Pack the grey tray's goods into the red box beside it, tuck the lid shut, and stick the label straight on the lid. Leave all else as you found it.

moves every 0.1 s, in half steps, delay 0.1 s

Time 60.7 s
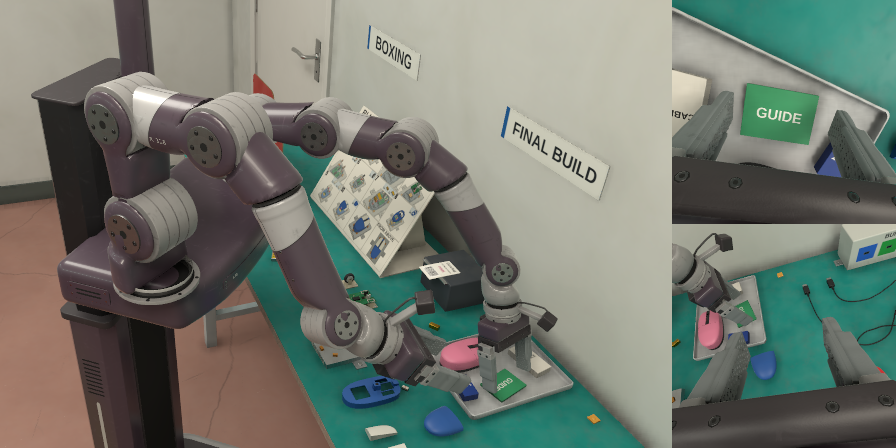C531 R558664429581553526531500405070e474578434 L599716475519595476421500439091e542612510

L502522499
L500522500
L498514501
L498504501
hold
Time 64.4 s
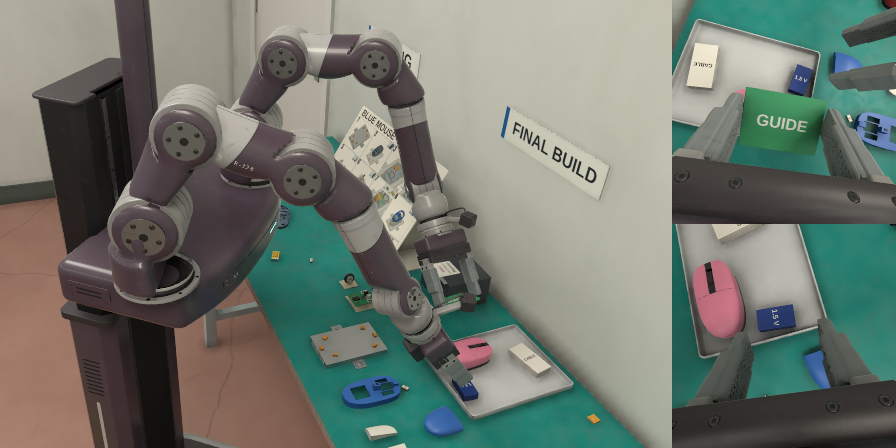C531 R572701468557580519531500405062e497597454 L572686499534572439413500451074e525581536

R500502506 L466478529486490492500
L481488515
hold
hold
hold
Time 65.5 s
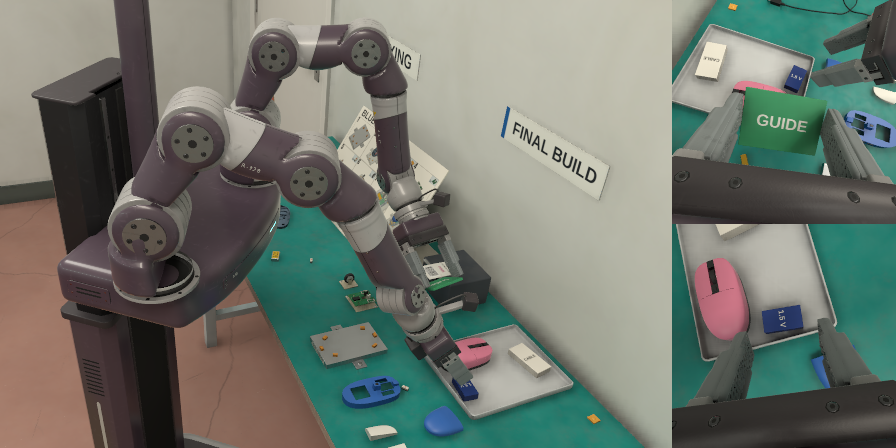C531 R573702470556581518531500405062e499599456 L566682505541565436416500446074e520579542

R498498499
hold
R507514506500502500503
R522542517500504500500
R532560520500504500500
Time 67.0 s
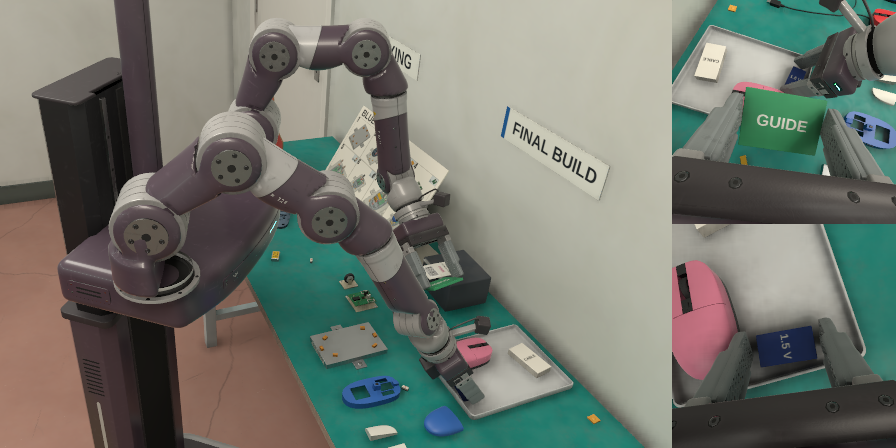C531 R582717474556581517529500404062e506616459 L566682505541564435416500446074e521579543

hold
R496498499500500500497
hold
R498498499501500498497
hold
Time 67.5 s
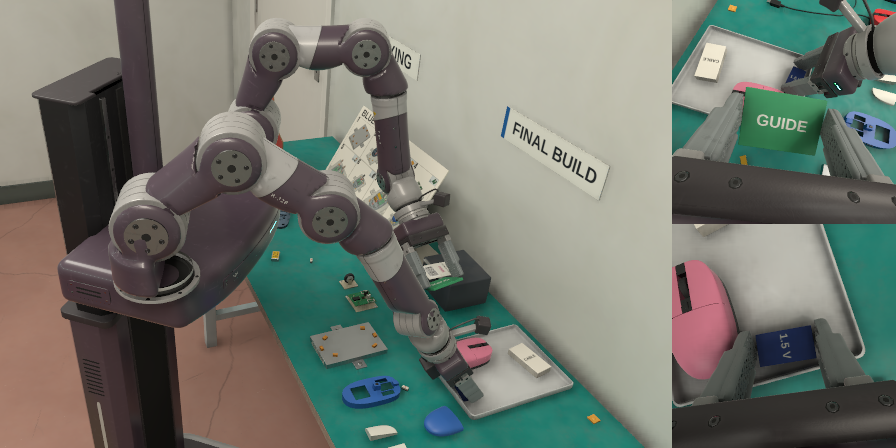C531 R581718474556581517529500404056e506616459 L566682505541564435416500446074e521579543

R498498499500500500497
hold
R498498499500500500497
hold
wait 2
R498484499
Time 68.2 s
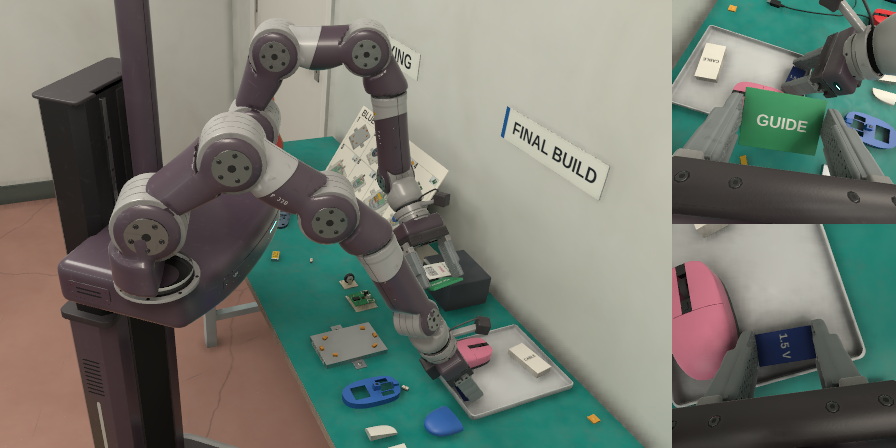C531 R582718474556581517529500404051e506616459 L566682505541564435416500446074e521579543

R496466499
R495438496
R490416493
R477420478501498496500
R465434462502496492500
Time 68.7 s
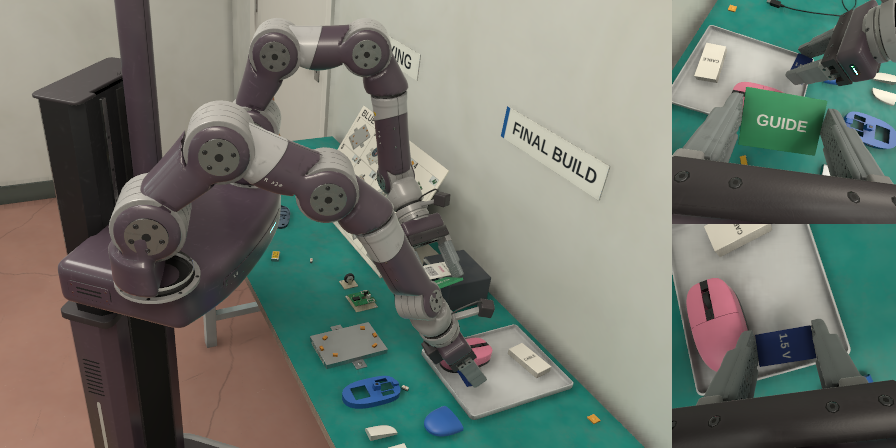C531 R581705474557581517529500404051e505604458 L566682505541564435416500446074e521579543

R452450446505494491500
R441464434505492491500
R436470428505492491500
R436470428505492489500
R435470430503492489500
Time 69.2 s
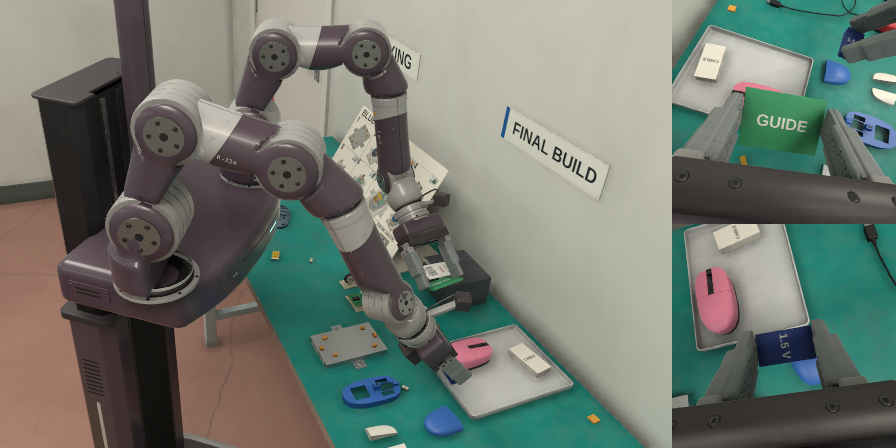C531 R568692458562575523534501406051e492591447 L566682504541564435416500447074e521579543

R435470430503492489500
R436470428505492489500
R437472431505492489500
R450476445505494491500
R463482462504496495500
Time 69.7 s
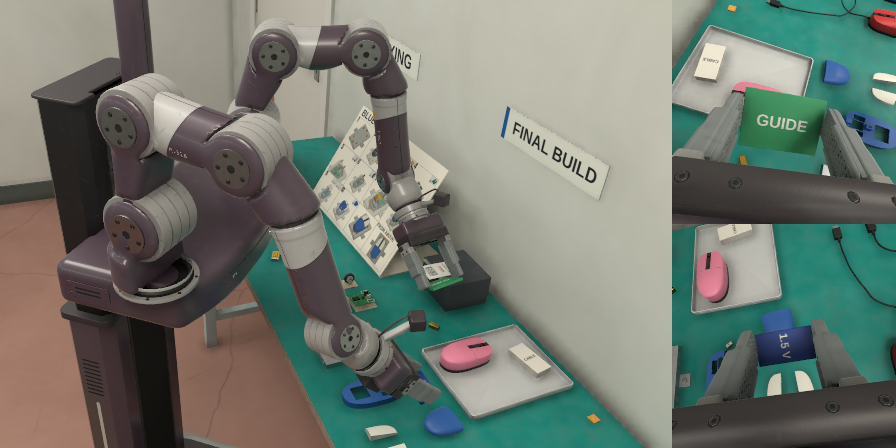C531 R550684438568567531541500409051e480585434 L566682504541564435416500446074e521579543

R480490482501496496500
R493496494
hold
hold
R498498501
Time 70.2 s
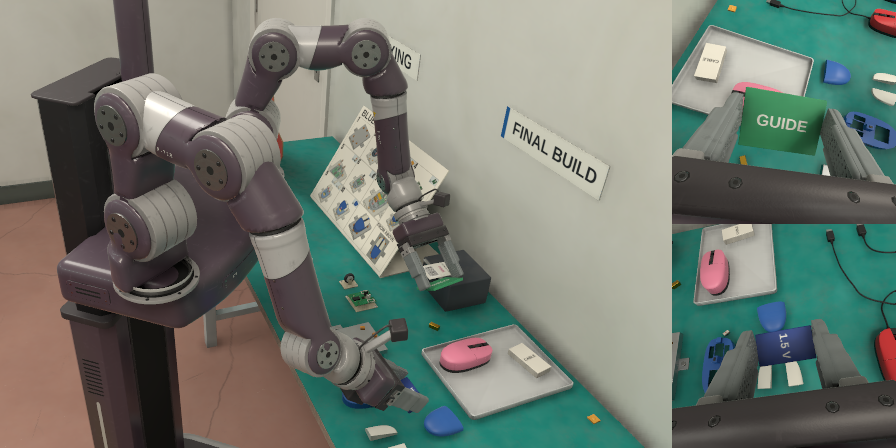C531 R546682433569564533543500410051e477584430 L566682504541564435416500446074e521579542

hold
B499501501
B494504504
B487508507
B480512511
B474515516
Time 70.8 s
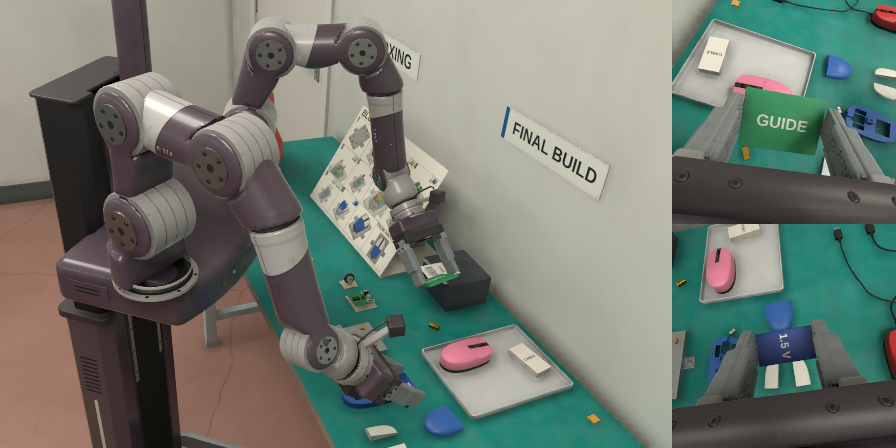C531 R544682437569564535545500411051e475583433 L564682509542564436416500445074e518579546

B468519519
B463522522
B457525525
B453527528
B449530530
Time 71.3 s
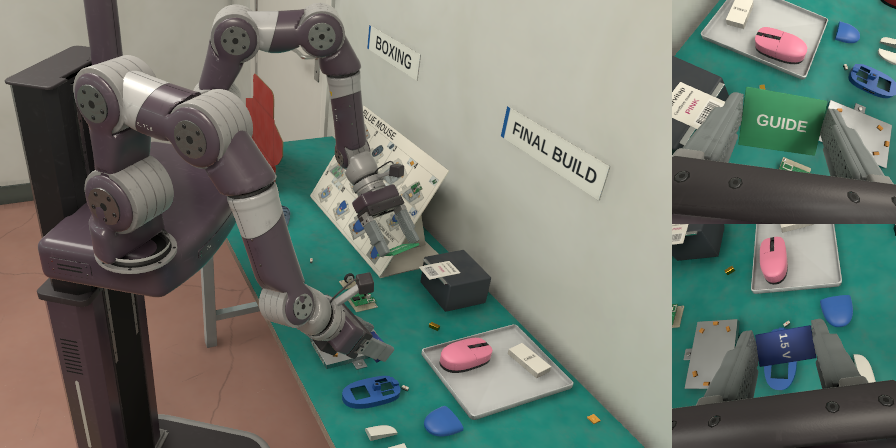C531 R532682463565564540552500415051e465583451 L546682537547564440421500438074e499579567

B446532532
B444533533
B441534535
B440534535
B439534536
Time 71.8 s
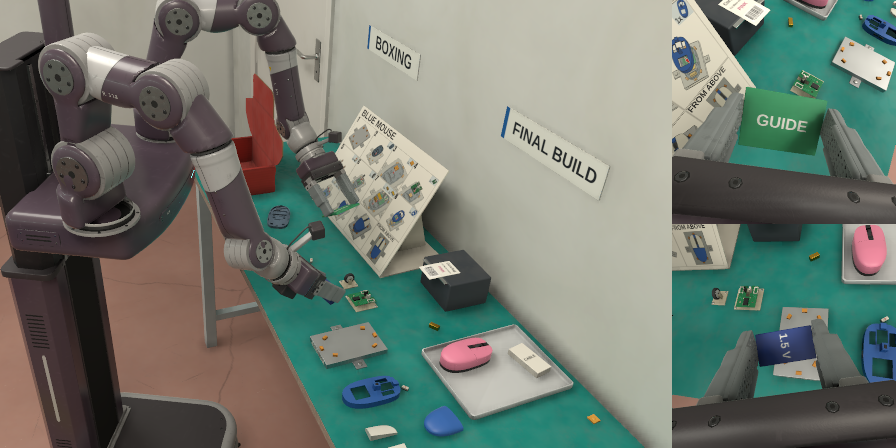C531 R510682501560564548563500422051e446583480 L514682575555564446430500429074e465579599

B440534535
B442534534
B445532533
B447530531
B450529529
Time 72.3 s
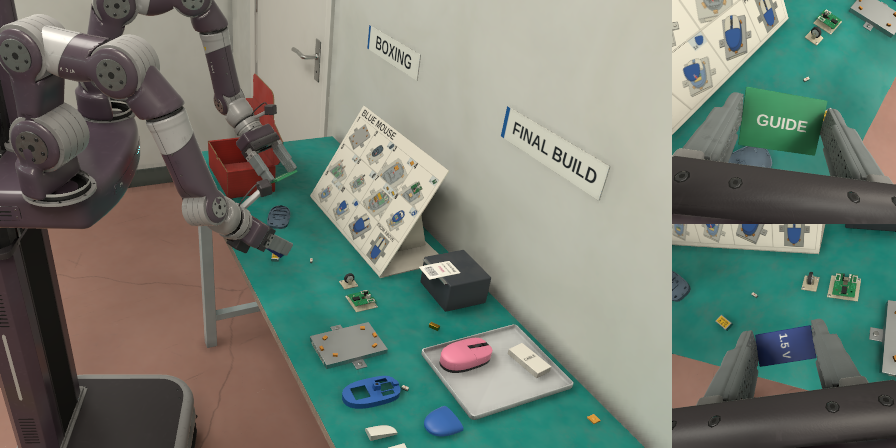C531 R483681536553564556572500431051e422584507 L476682611562564454440500420074e424579627

B454527527
B460524524
B465521521
B470518518
B476514514
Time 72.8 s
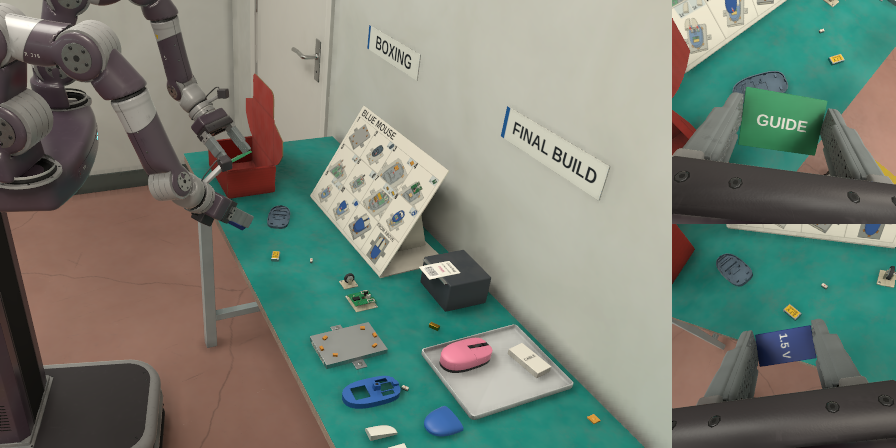C531 R460681559548564560579500438051e402584525 L447682632566564460448500415074e392579645

B483510510
B490506506
B496504503
B500508505
B503519512
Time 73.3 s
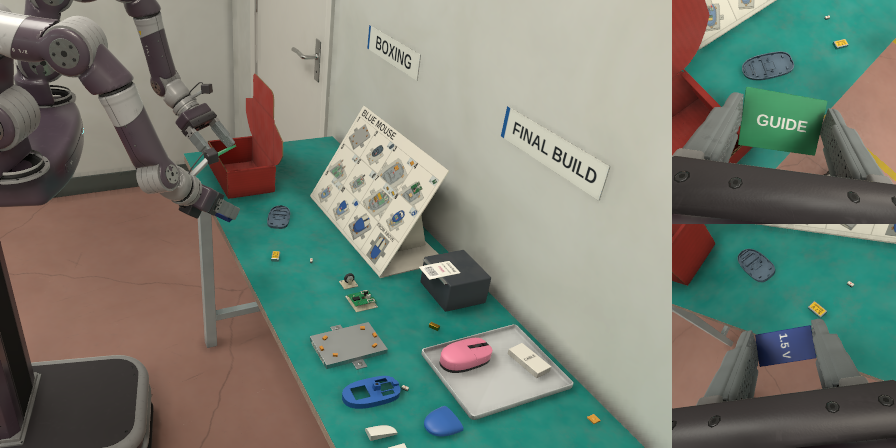C531 R453681565546564562580500441051e394584531 L438682638567564462451500413074e380579650

B504533520
B505545527
B505554532
B505558535
B505558535
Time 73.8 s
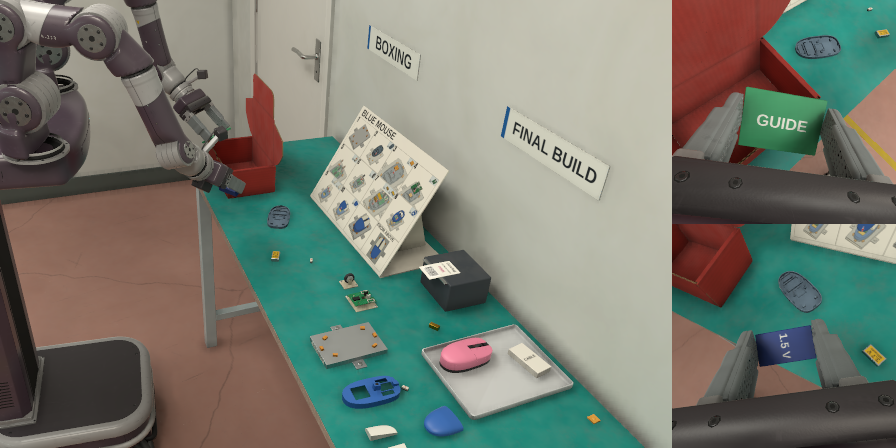C531 R451682601539564566586500449051e395583556 L429682672570564469459500409074e371579675

B505554533
B505547529
B504538524
B502525516
B501512507
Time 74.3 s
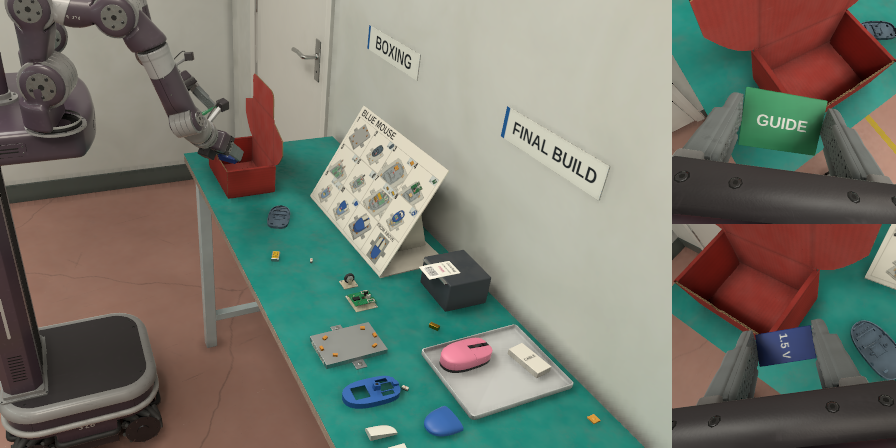C531 R444682641532564570591500459051e394583592 L414682709573564476469500405074e356579706

hold
hold
hold
hold
hold
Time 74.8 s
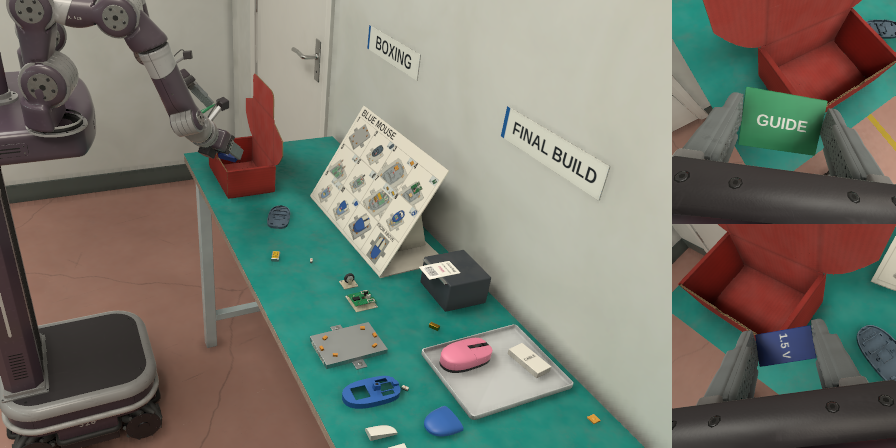C531 R444682641531564570591500459051e393584595 L413682709573564477470500405074e354579709

hold
hold
hold
L516506482506510508500
L533514466511522514500
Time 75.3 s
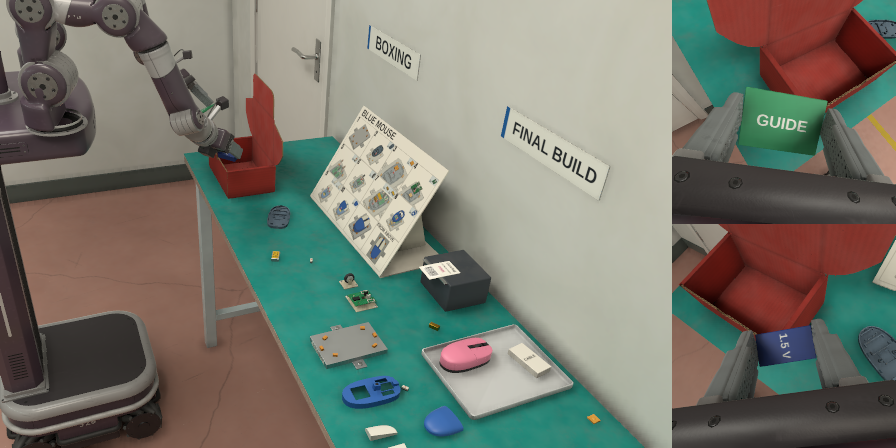C531 R444682642531564570591500459051e393584595 L414682709572565477469500405074e354579710

L539516462512526516500
L539516462514526517500
L537516461514526517500
L535514460514526517500
L536514463514524515500
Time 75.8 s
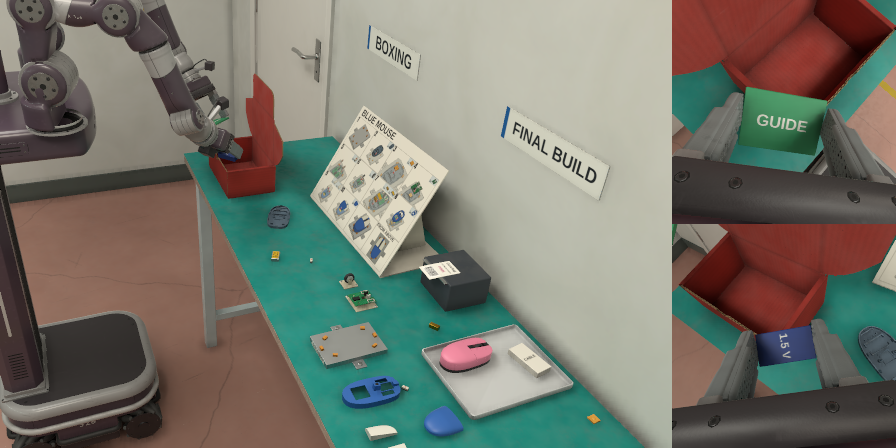C531 R444682642531564570591500459051e393583595 L425687699554579470446504416074e365579703

L536516463512524516500
L536514465512526516500
L536514465512526516500
L536514465512524516500
L534514462512524516500
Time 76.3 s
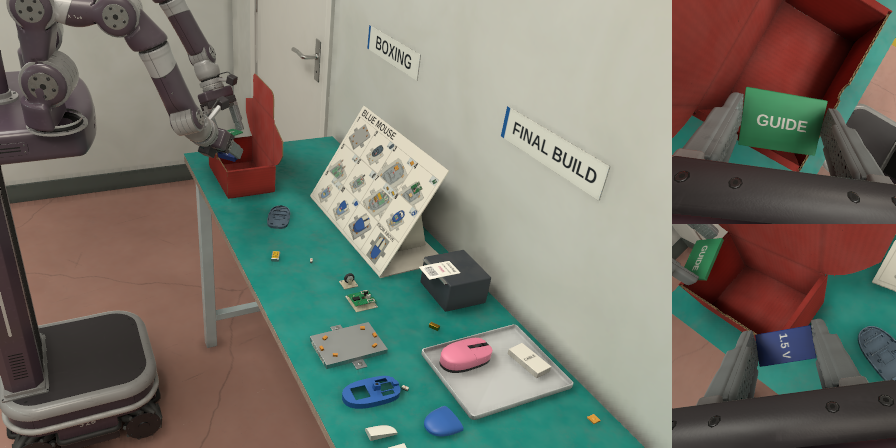C531 R444682642532564570591500459051e393583595 L435692689532589469426503433074e378582696

L534514464512526514500
L533514468512524514500
L520508483508514509500
hold
hold
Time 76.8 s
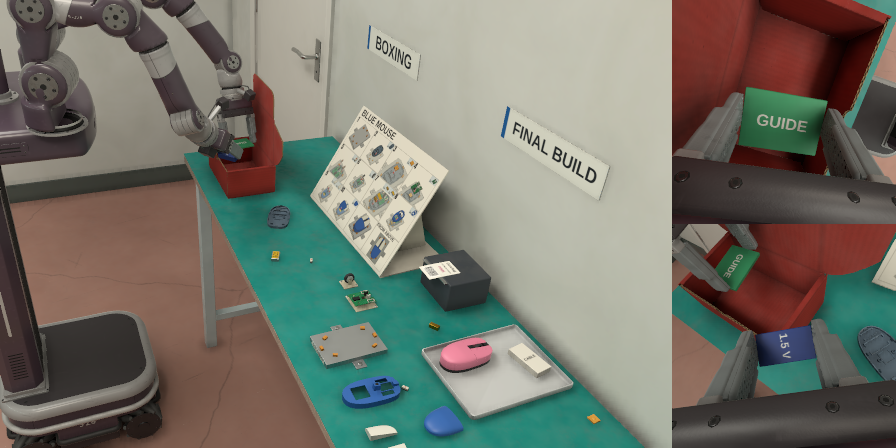C531 R444682642531564570591500459051e393583595 L444696681516595474415500448074e387590689

L496498501
hold
L498498499
hold
L498498501
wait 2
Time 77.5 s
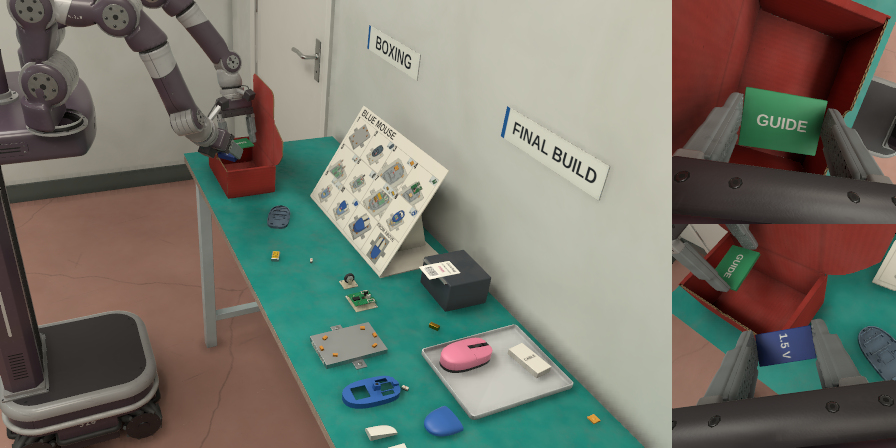C531 R444682642531564570591500459051e393583595 L444696681516595473415500448074e387590689

hold
L498532501
L498564501502502501500
L498574501
L498572501
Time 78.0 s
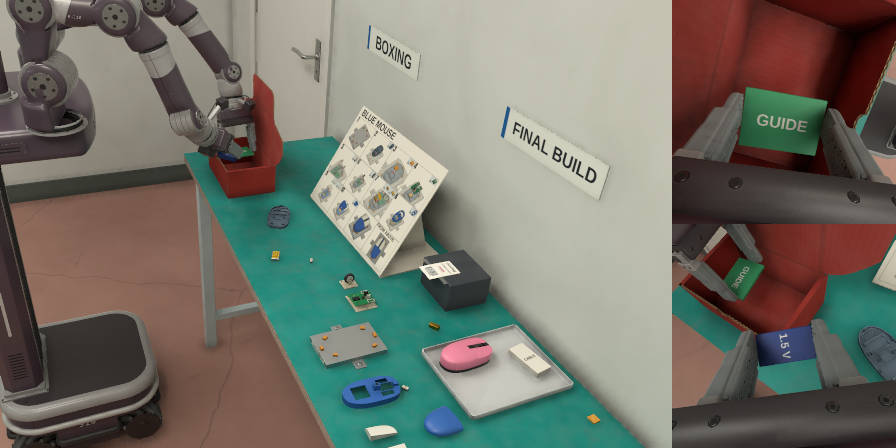C531 R444682642531564570591500459051e393583595 L444705682516595474414500448074e389596689

L498566501
L496554501
L496538501
L498524501501500498508
L500510500
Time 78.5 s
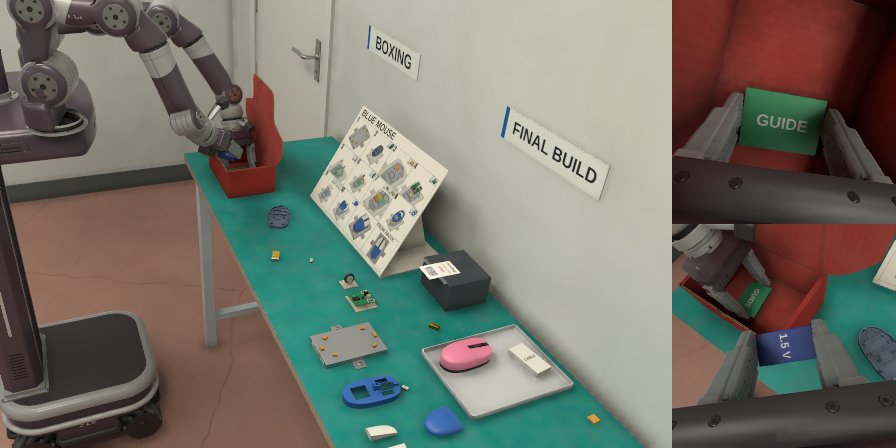C531 R444682642531564570591500459051e393583595 L443720682516595474414500448074e392610690

L498502499
hold
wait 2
L496480499
L496456499
L500426500
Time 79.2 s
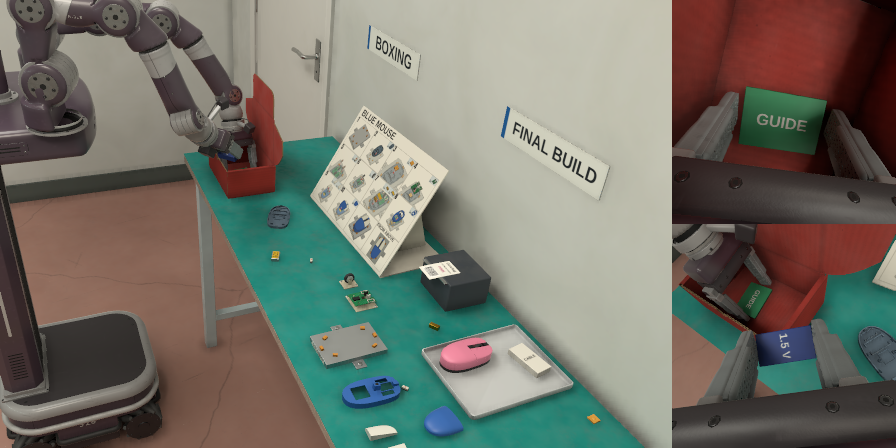C531 R444682642531564570591500459051e393584595 L443719682516595474414500448082e391610690

L498408499
L493406502498498499500
R497498503 L488416505496496499500
R496502522498492499500 L481438515493490494500
R492506541494482500500 L472458523489482488500
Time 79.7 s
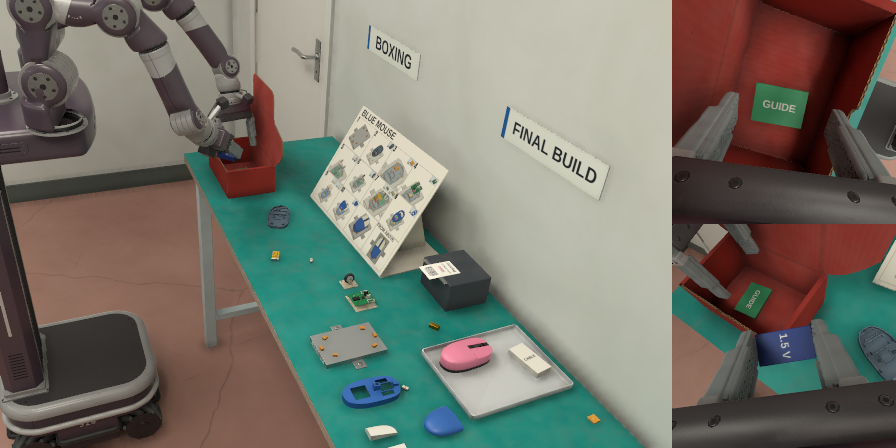C531 R444682642531564570591500459051e393583596 L442697682518595473415501447082e386591690

R488510561492474500500 L464474531488478486500
R488512576490468499500 L460480536488474486500
R486514579490466499500 L460484536488474486500
R486512581490464499500 L459486533486474483500
R486512581489464501500 L459484533486474483500
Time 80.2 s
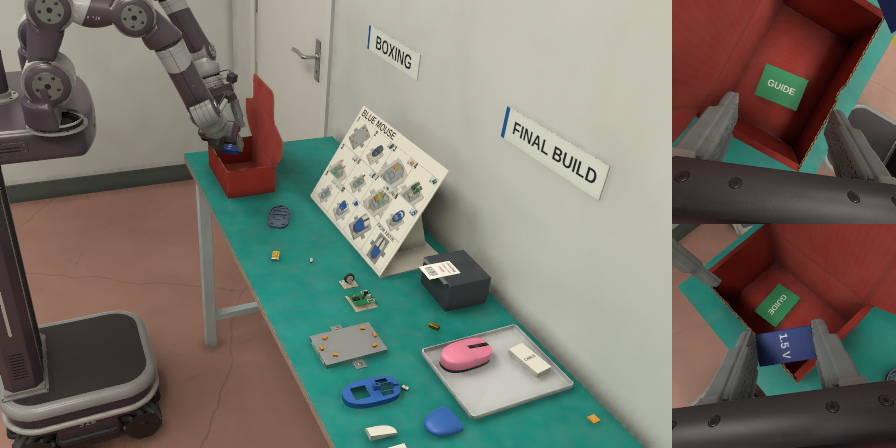C531 R441685660513570570599498484051e399586605 L433690691536588469429505430082e376580697

R486514579489464501500 L459484533488474484500
R487514578490464499500 L460484534488476484500
R487512578490464499500 L460484534486476483500
R487512578490466499500 L460484534486474483500
R488512574492466500500 L460484534488474484500
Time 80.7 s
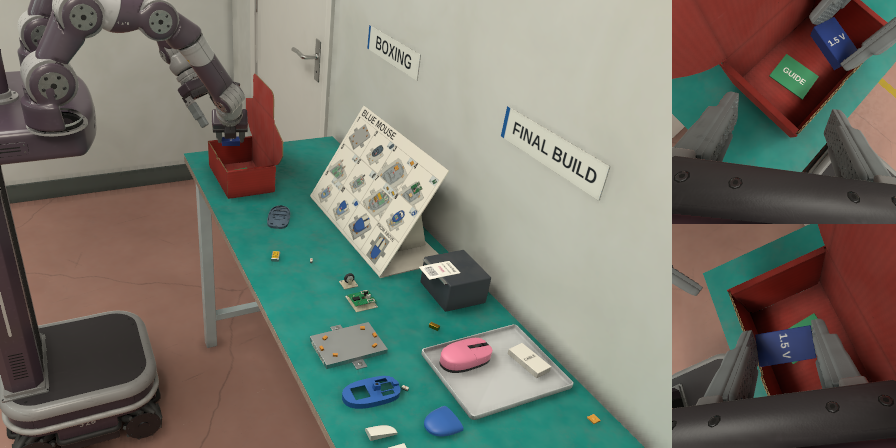C531 R438690682490577563598498519051e406592622 L422685700558576470450504414082e363578704

R490510560494472500500 L459484533488474484500
R494506542494482500500 L464486531488476486500
R498502520498490499500 L476490518492486491500
R499500504
hold
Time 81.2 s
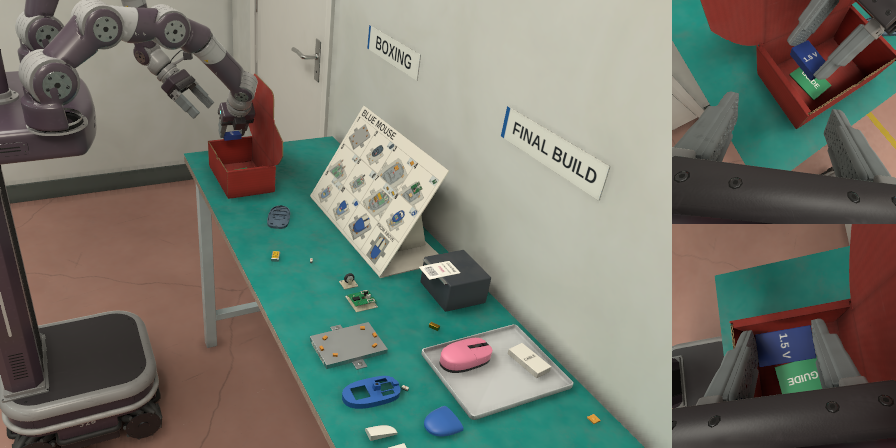C531 R435693697476581554592500540051e409600633 L413682709573564477470500405082e354578709

L501498496500500500500
R499500498 L499498498
R493522502500498500500
R489550503
R491568502500498500500
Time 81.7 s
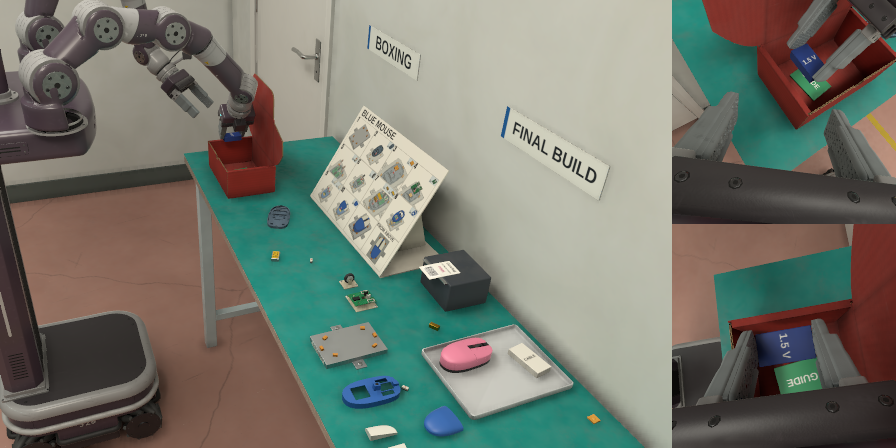C531 R435695697476581554591500541051e409602633 L413682709573564477470500405082e354578709

R496576499
R499570498
R499560498
R499542498
R497524497501500498509
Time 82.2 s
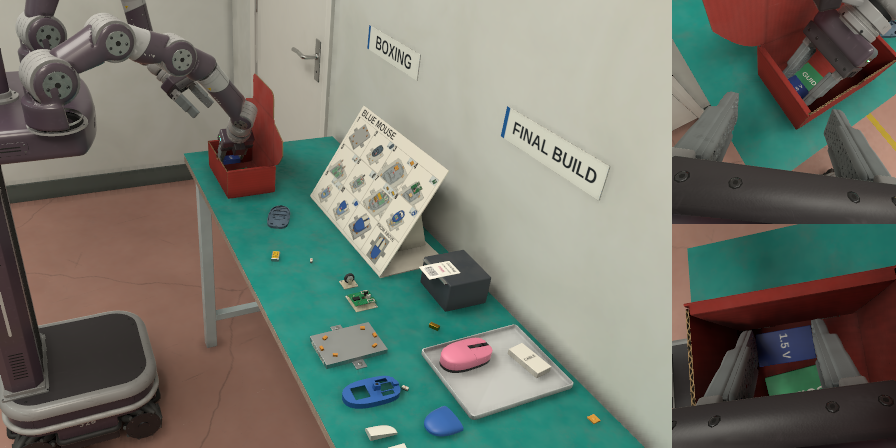C531 R434714698475581553591501542051e411618635 L413682709573564477470500405082e354578709

R499510498
hold
hold
hold
hold
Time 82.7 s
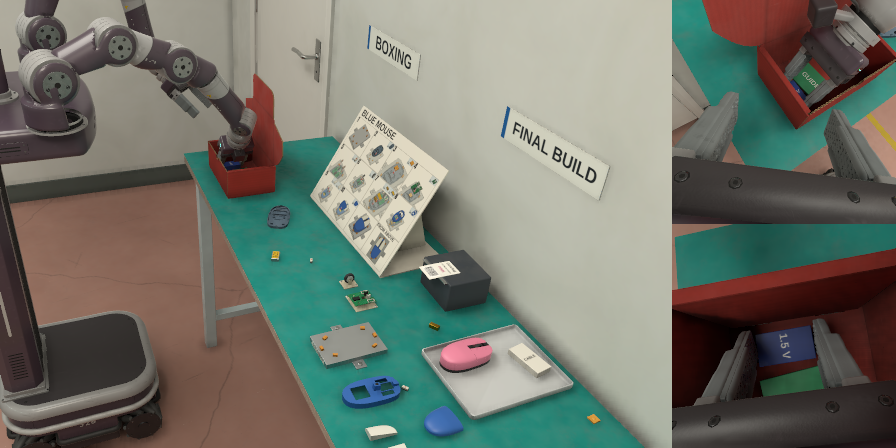C531 R434718698475581553591500542060e411621635 L413682709573564477470500405082e354578709

hold
hold
R498478499
R498452499
R497424497
R497406495
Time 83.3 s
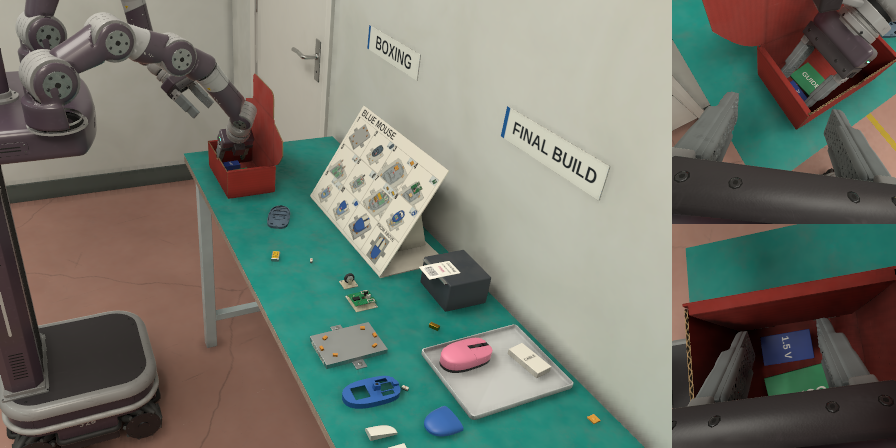C531 R434711698476581553591500542060e411617635 L413682709573564477470500405082e354578709

R498404491500502500500
R501414482502508501500
R503440461506516502500
R507464442508524502500
R509478430508530502500
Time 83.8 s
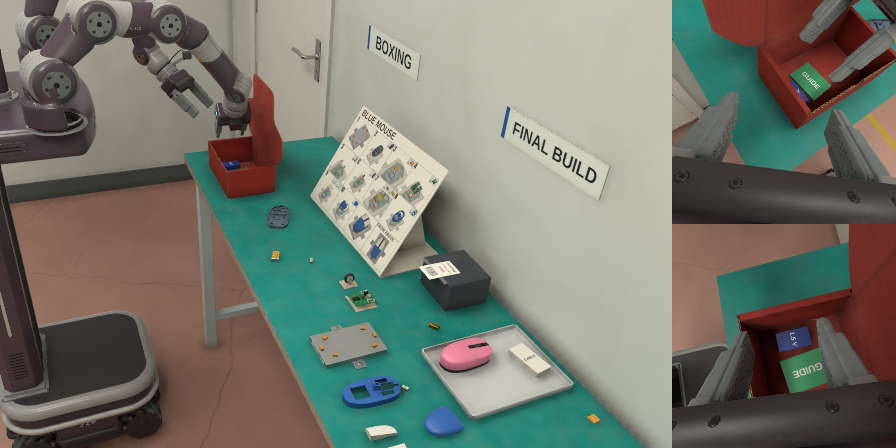C531 R435690692481579558594498533060e407596630 L413682709573564477470500405082e354578709

R509486423508532500500
R509488421511532499500
R509488421510534501500
R511488422508534500500e477488445 Le502500501
R512488420508534500500
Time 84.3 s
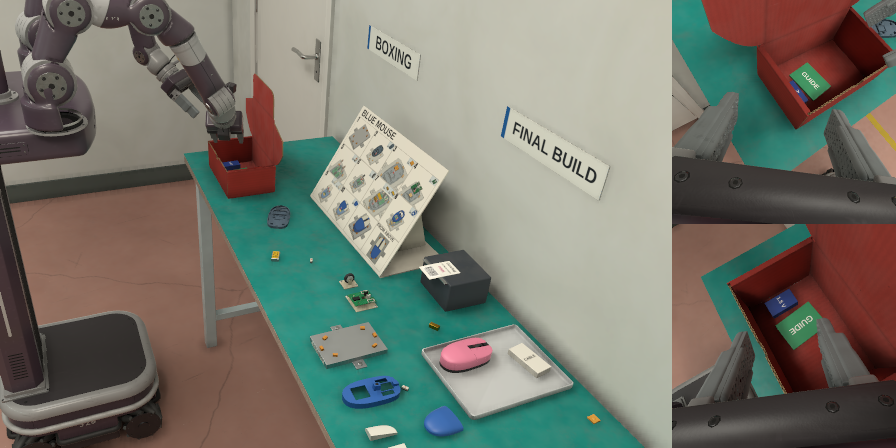C531 R438686670501573568600497501060e403587614 L413682709573564477470500405082e354578709

R510488419510534501500
R511488422510532501500
R511488422508532500500
R512488424509532498500
R511490436506528500500
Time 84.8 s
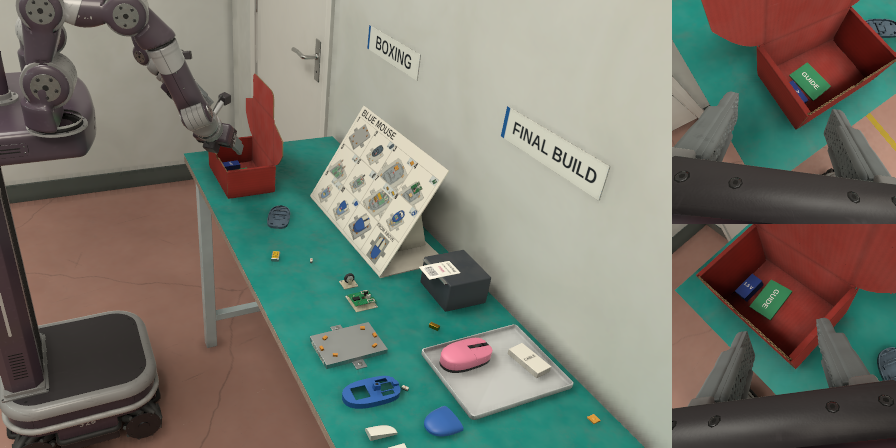C531 R442683648523567571595499470060e396584600 L413682709573564477470500405082e354578709

R505494456504520499500
R503496478
R500498494502502501500
hold
hold
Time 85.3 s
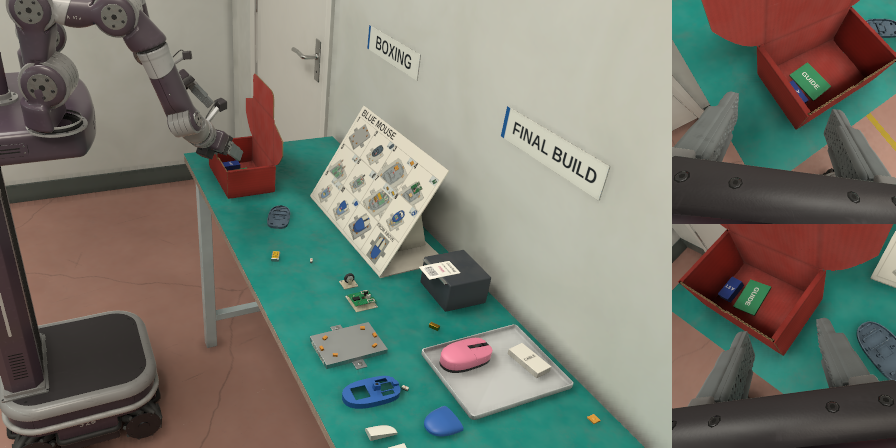C531 R443682640532564570591500458060e393583595 L413682709573564477470500405082e354578709

L498498499
hold
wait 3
B501497498
B502490491
B504479482
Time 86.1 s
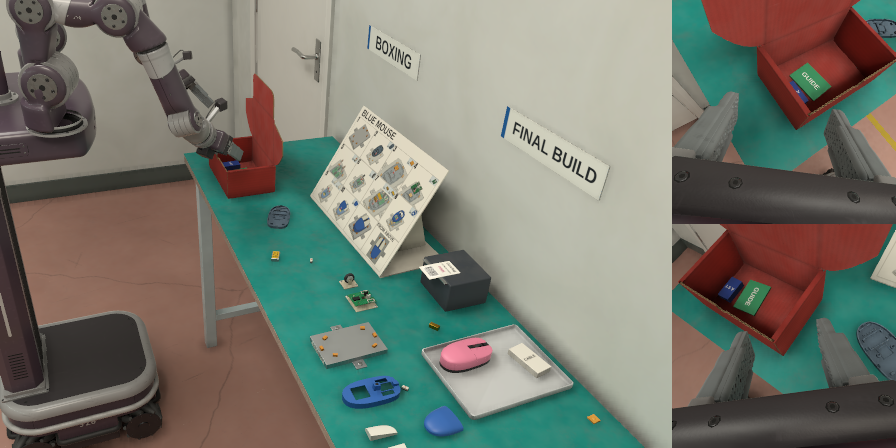C531 R443682640532564570591500458060e393583594 L413682708573564477470500405082e355578709

B506467473
B508457466
B510449459
R499498498500500500500 B511443453
B511439450
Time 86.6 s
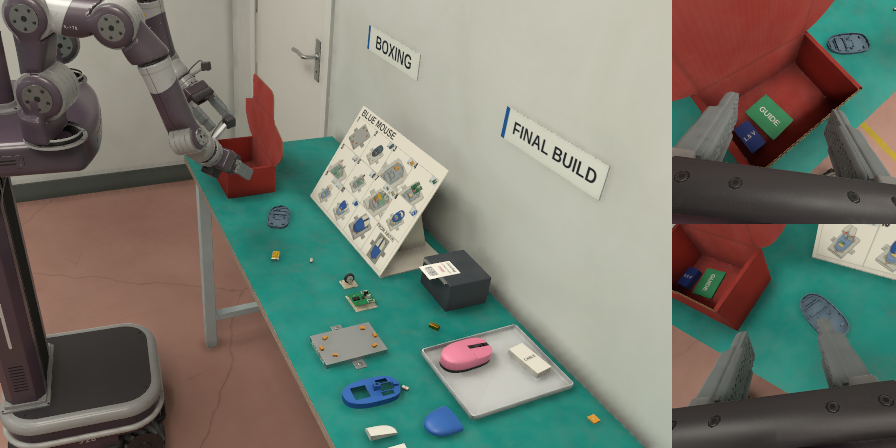C531 R455682609540564566586500448060e400583569 L433682681570564469459500409082e375578688

B510438449
B510438448
B510440450
B510444454
B509450459
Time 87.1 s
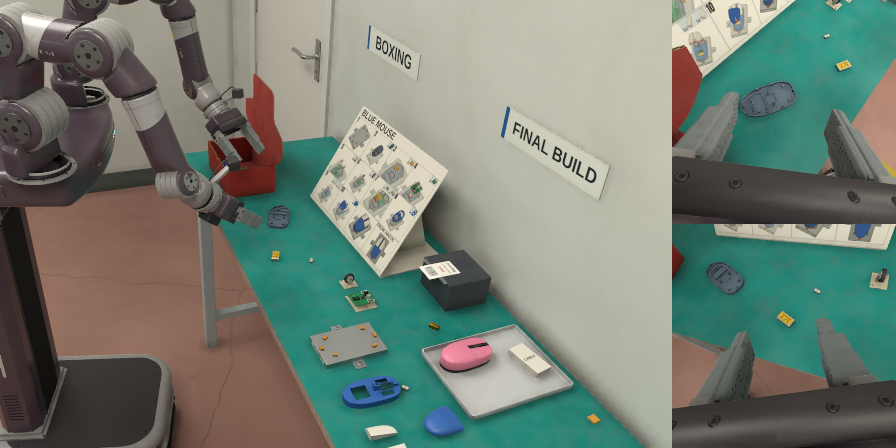C531 R467682553552564557574500433060e405583525 L459682627562565456442500418082e403578646

R499498504 B508458465
B506468473
B504479482
B502490492
B504497496
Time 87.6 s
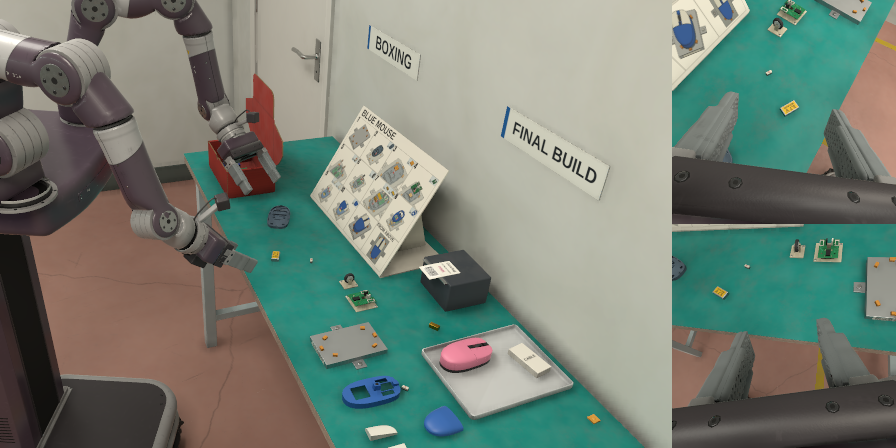C531 R468682517558564550565501424060e403583498 L470682592557565449433500426082e417578618

B510498494
B519496488
B529493481
B538490476
B545488472
